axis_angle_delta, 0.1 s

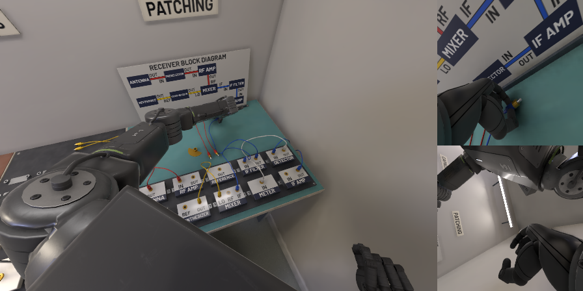R 277 -187 1086, 91 42 8, -24 35 91, 12, tips 14 22 90, 14 57 91, 5 36 63, -8 34 55, -18 33 50. L 653 336 852, 2 5 -100, -48 -88 -5, 0, tips 14 -30 89, 16 -47 91, 6 -37 53, -8 -34 48, -18 -34 44. Base. Head 29 53. Camera 117 36 1448, 53 29 -80, 48 -88 0

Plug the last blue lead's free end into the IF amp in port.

right position: 0.0 0.0 0.0; thumb: 0.0 -0.1 0.0; index: 0.0 0.0 0.0; middle: 0.0 0.0 0.0; ring: 0.0 0.0 -0.1; little: 0.0 0.0 -0.1
left position: 0.0 -1.2 2.0; rotation: 0.07 -0.13 -0.99 3.0; thumb: 0.3 -1.4 -0.8; index: 0.3 1.6 -1.1; middle: 0.0 0.0 0.0; ring: -0.1 -0.1 -0.1; little: 0.0 -0.1 -0.1
base: 0.0 0.0 0.0
